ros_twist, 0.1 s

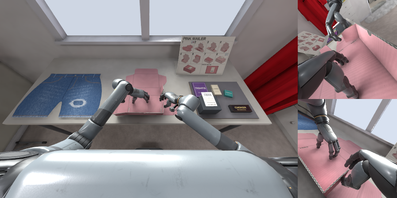R 455 -101 66, 3 29 -96, 94 33 13, 35, tips 16 23 123, 26 74 125, 6 77 124, -15 78 121. L 497 65 17, 1 -1 -100, -15 99 -2, 91, tips 16 8 123, 28 -98 125, 6 -101 123, -17 -99 121. Base. Camera 115 -1 667, 53 0 -85, 0 -100 0

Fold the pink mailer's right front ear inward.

right_twist: {linear: {x: -0.016, y: 0.086, z: -0.016}, angular: {x: -0.24, y: 0.46, z: -0.21}}
right_gripper: {position: 0.035}
right_thumb: {thumb_x: -0.004, thumb_y: 0.010, thumb_z: -0.002}
right_index: {index_x: 0.000, index_y: 0.000, index_z: 0.000}
right_middle: {middle_x: 0.000, middle_y: -0.042, middle_z: -0.003}
right_ring: {ring_x: 0.002, ring_y: -0.048, ring_z: 0.000}
left_twist: {linear: {x: 0.000, y: 0.000, z: 0.000}, angular: {x: 0.00, y: 0.00, z: 0.00}}
left_gripper: {position: 0.087}
left_thumb: {thumb_x: 0.000, thumb_y: 0.000, thumb_z: 0.000}
left_index: {index_x: 0.000, index_y: 0.000, index_z: 0.000}
left_middle: {middle_x: 0.000, middle_y: 0.000, middle_z: 0.000}
left_ring: {ring_x: 0.000, ring_y: 0.000, ring_z: 0.000}
cmd_vel: {linear: {x: 0.000, y: 0.000}, angular: {z: 0.00}}
